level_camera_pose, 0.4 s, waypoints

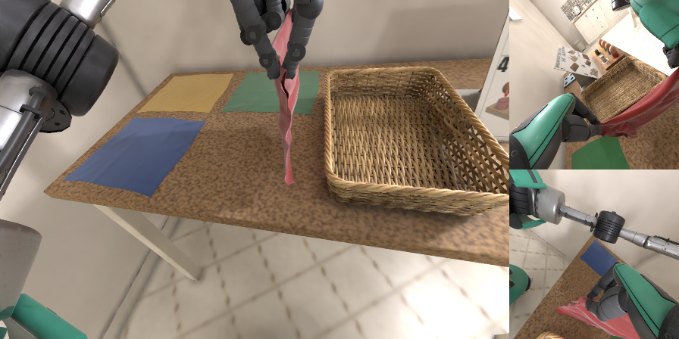R 8 87 225, 0 100 -1, -98 1 22, 0, tips 14 33 124, 17 46 124, 7 45 63, -10 43 56, -22 42 51. L 51 84 427, 1 100 0, -98 1 21, 0, tips 15 -40 126, 18 -54 126, 7 -45 63, -10 -43 56, -22 -42 51. Base. Head 22 28. Camera 1102, -10 73 68, 99 13 0
R502522306500600499402501522000t500500500i500500500m500500500r500500500l500500500 L513521357501600500402501521000t500500500i500500500m500500500r500500500l500500500 B500500500 E500500

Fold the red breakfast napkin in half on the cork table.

R502523306499600500402499522000t501512497i502489495m500499501 L513522357501600500402501521001t501482494i501516494m500500501
